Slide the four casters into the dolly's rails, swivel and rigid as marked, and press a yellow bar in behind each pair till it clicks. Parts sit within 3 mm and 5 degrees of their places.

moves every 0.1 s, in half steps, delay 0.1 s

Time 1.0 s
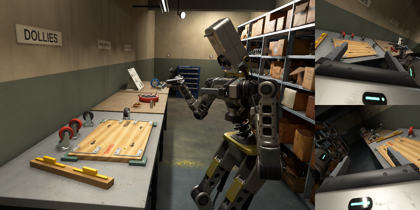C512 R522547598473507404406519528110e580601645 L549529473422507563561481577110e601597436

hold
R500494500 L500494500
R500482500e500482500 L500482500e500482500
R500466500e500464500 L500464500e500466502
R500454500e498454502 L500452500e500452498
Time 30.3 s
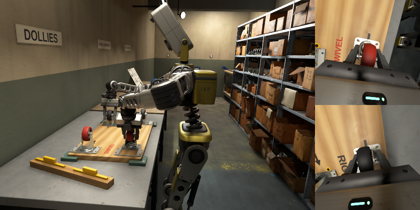C512 R426602590497595468400500509052e486565648 L469599505504591540599500489049e506530425

hold
R500500502
hold
hold
R502500512 L498498490
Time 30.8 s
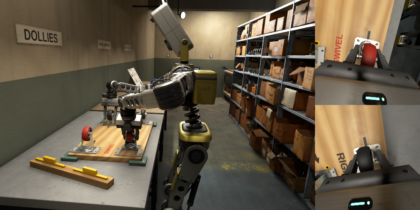C512 R426602592497595468400500509052e487565648 L469599504504591540599500489049e507530425

R503500524 L497498478
R505500536 L495498466
R506500542 L496496456
R506498546 L496496454
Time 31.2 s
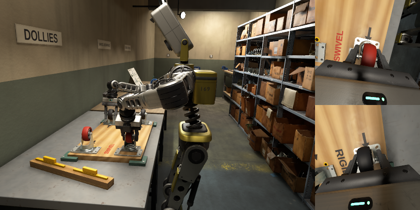C512 R427602596497595469400500509052e488564651 L469599500505591540599500489049e510529424

R506498542 L496498458
R503498530 L497500470
R501498518 L499500482
L498500492
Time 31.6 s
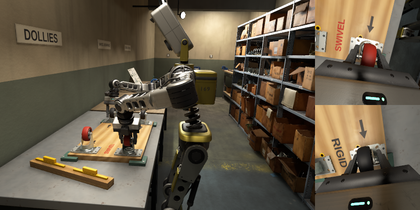C512 R428602605497595468400500509052e492563656 L468599491504591540599500489049e518528422

R500498502
R500498502
hold
hold
R500500502502500500528 L500502498498500500529
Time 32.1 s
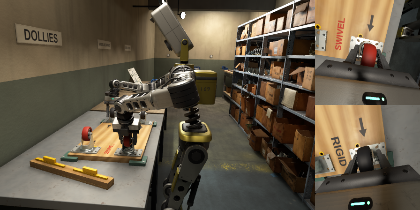C512 R428602606497595468400500509052e492563656 L468599490505591541599500489049e518528422

hold
hold
hold
R500498500 L500492498
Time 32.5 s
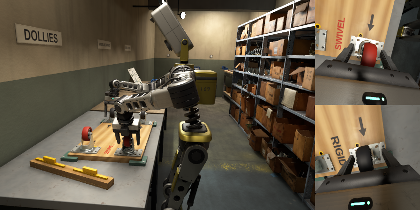C512 R428602606497595469400500509080e492563656 L468599490505591540599500489078e518528422

R500492500 L498478494
R502484504 L499454486
R502478508e500498502 L497430480
R502470510 L495422474500498500500
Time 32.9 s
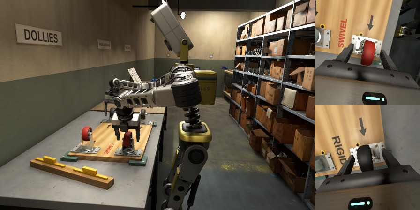C512 R428600606497595469400500509080e492562656 L468592488505591540599500489078e520528422

R502464512 L491428470500494500500
R501456514 L485448465498484500500
R501452514e498490504 L480472459498472500500e522508499
R501448516e494480508 L474492455498466500500
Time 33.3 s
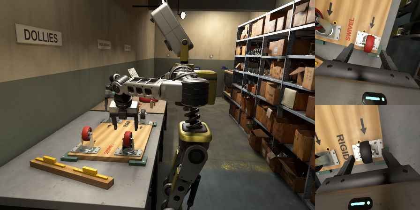C512 R428591609497595469400499509080e492560658 L465578481501592540600500498078e526527422

R501448516 L472504455496464500500
R501448518 L472510457496464498500
R501448518e495464514 L472514459496464500500
R501450516e497460516 L474516459496464500500
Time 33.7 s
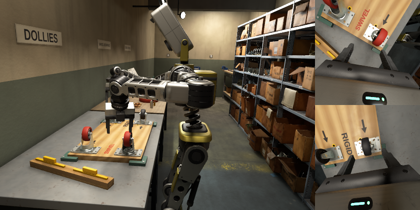C512 R428578613497595469400500509080e490553660 L459580470490593536596500528078e531528422

R501456514e498466512 L474518457496464498500
R502464512e498470510 L474518457496464498500
R502470510e500472510 L474520459496464500500
R502476508 L476522461496464500500
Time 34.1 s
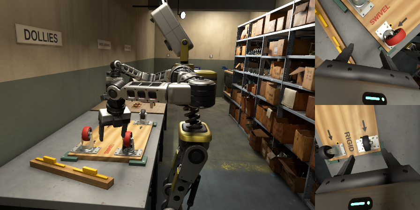C512 R429571616497595469400500509080e490547662 L454583462483594530587500550078e531528422

R502484506 L476522461498464498500
R500492504 L474522461498464498500
L476522459496464498500
L476524459496464498500
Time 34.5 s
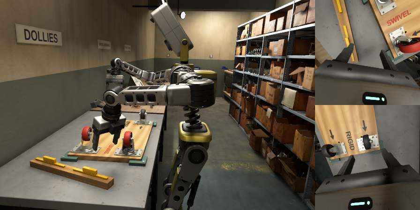C512 R429568617497595469400500509080e490545663 L448588453477595523570500572078e531528422

L476524461498464498500
L478524461498466498500
L478522461498470498500
L479520465498476498500
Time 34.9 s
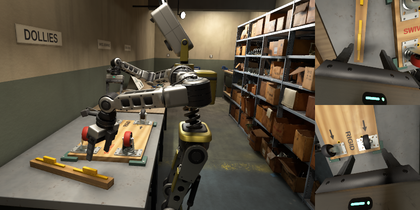C512 R429568617497595469400500509080e490545663 L444593444474595515549500587078e528527422

L483518471498486498500
L489512482498494500500
L494504492
L498500498500500500500
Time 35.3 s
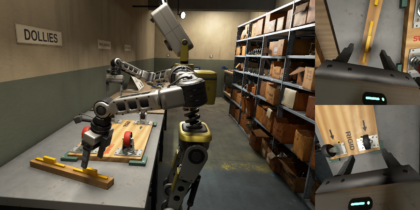C512 R429568617497595469400500509080e490545663 L440597439474596511540500592078e524527422

hold
hold
hold
L498512502500500500462
L494526504
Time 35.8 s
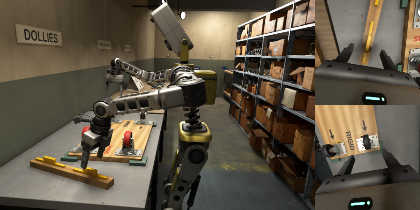C512 R429568617497595469400500509080e490545663 L440596439474596512540500592078e524528422

L490540506
L488546508
L490540506
L494528504
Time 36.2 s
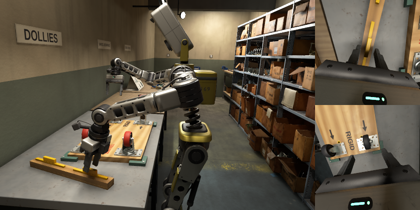C512 R429568617497595469400500509080e490545663 L438604440474596512540500592040e520528422

R500498500 L496514502
hold
hold
hold
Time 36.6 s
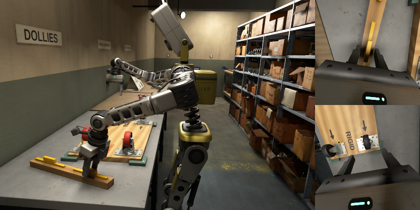C512 R429568617497595469400500509080e490545663 L437608441474596512540500592040e518529422

hold
L500500500500500500460
hold
hold
hold
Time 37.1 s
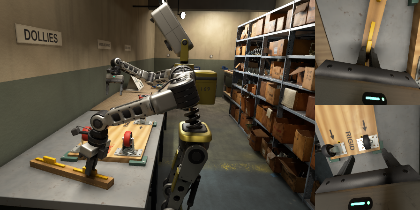C512 R429568617497595469400500509080e490545663 L437608441474596512540500592011e518529422

L500492500
L500478500
L500464502
L500458508
L503454524500498500500
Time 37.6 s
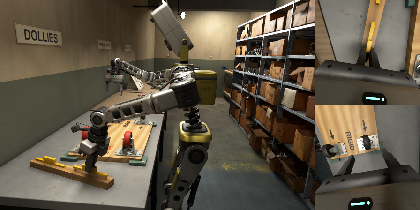C512 R429568617497595469400500509080e490545663 L437603441474596512540500592011e520528422

L504450546500496500500
L507452568500492500500
L509454582500490500500
L510454590500490500500
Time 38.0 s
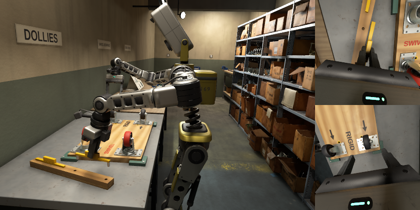C512 R429568617497595469400500509080e490545663 L438594450473596510537500593011e520528422

L510454592502488500500
L510458592502488500500
L510460592500488500500
Re500500500 L510460594500488500500e435490515
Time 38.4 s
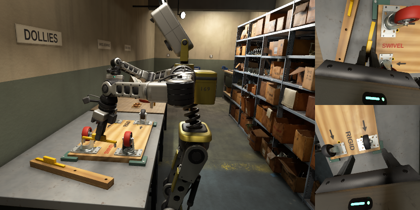C512 R429568617497595469400500509080e490545663 L440584470472596508529500596011e514527423

L510458594500488500500e429482523
L510464589500488500500
L511478585502490498500
L507504572502490498500
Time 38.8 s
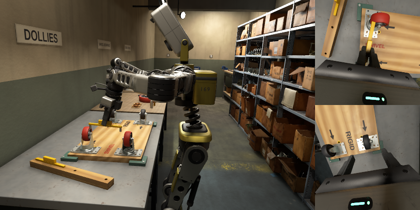C512 R429568617497595469400500509080e490545663 L442576490472596505520501598011e498525427

L506538554500490500500
L505568532500490500500
L503588514502490500500
L502590504
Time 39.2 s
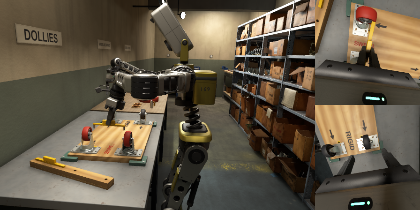C512 R429568617497595469400500509080e490545663 L443583502472596503513501599011e486526434

L500578502500498500500
L500558500
L500538498e496506504
L502522500
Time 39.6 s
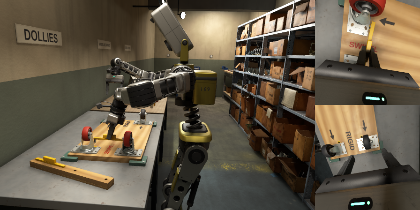C512 R429568617497595469400500509080e490544663 L443601503472596503510500600011e484533435

hold
R500502500
hold
hold
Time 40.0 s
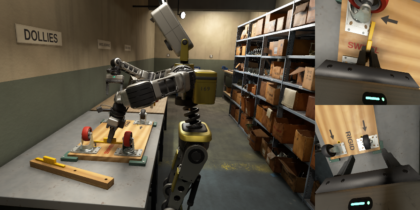C512 R429568617497595469400500509080e490544663 L443603503472596503510500600011e484533436

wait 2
L500502500500498500500
L500504500
L500510500
L500514500
L500520500
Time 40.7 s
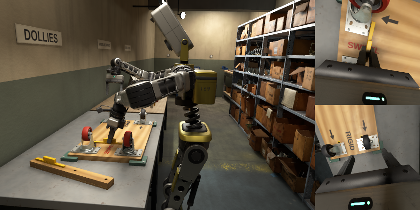C512 R429568617497595469400500509080e490544663 L443604503472596502509500600011e484533436

L500520500
L500512500
hold
hold
